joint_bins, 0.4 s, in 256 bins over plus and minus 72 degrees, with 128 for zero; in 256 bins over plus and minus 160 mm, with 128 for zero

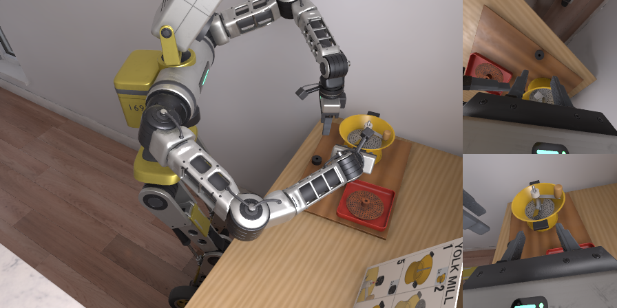R joints 69 37 -78 84 -68 39 -48, 551 -29 142, 25 81 -53, 96 -29 0, 62. L joints 109 18 -111 90 108 -76 71, 457 50 170, 0 0 -100, -8 100 0, 46. Torso joints 424. Base. Camera 369 -867 955, -16 69 -71, 98 17 -6

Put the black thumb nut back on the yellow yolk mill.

128 128 128 128 128 128 128 145 117 124 115 129 119 146 159 107 128 128 128 128
